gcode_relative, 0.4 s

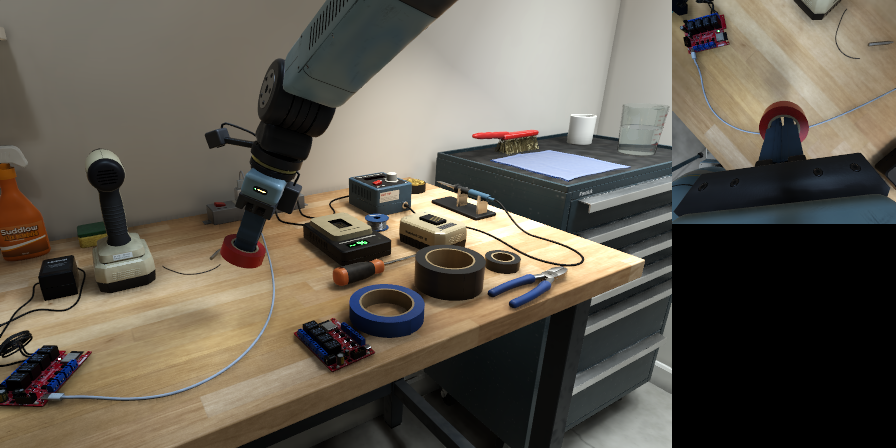R 508 660 117, -8 38 -92, 98 20 0, 4. Camera -40 363 381, 90 26 -36, 27 -96 -2

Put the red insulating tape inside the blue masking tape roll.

G91 G1 X23.5 Y-98.2 Z-9.6 A-10.7 B-2.2 C-0.3 S8.0
